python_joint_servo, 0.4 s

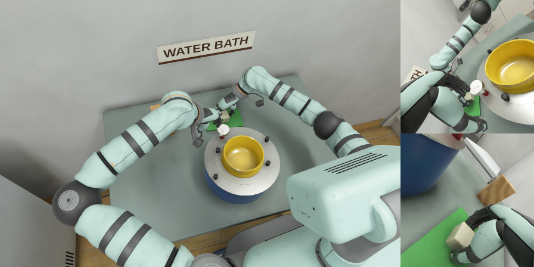R joints 74 27 -43 54 115 -86 -33, 615 -46 31, 0 3 -100, 4 100 3, 44, tips 12 11 105, 17 67 105, 3 67 105. L joints 92 65 -63 113 118 -68 18, 477 77 201, 1 -1 -100, -36 93 -1, 56, tips 12 -5 105, 18 -73 105, 3 -73 105. Torso joints 200. Base. Camera 93 252 870, 49 -19 -85, -34 -94 1
right.servo_j([1.293, 0.466, -0.754, 0.941, 2.014, -1.508, -0.581])
right.gripper.move(0.044)
right.move_thumb(0.012, 0.011, 0.105)
right.move_index(0.017, 0.067, 0.105)
right.move_middle(0.003, 0.067, 0.105)
left.servo_j([1.597, 1.143, -1.096, 1.972, 2.059, -1.187, 0.313])
left.gripper.move(0.056)
left.move_thumb(0.012, -0.005, 0.105)
left.move_index(0.018, -0.073, 0.105)
left.move_middle(0.003, -0.073, 0.105)
torso.move(0.200)
base.move(0.000, 0.000, 0.000)

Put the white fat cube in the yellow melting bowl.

right.servo_j([1.293, 0.464, -0.754, 0.937, 2.013, -1.505, -0.578])
right.gripper.move(0.022)
right.move_thumb(0.012, 0.017, 0.105)
right.move_index(0.017, 0.059, 0.105)
right.move_middle(0.003, 0.059, 0.105)
left.servo_j([1.461, 1.436, -1.002, 2.040, 2.240, -1.198, 0.109])
left.move_middle(0.003, -0.074, 0.105)
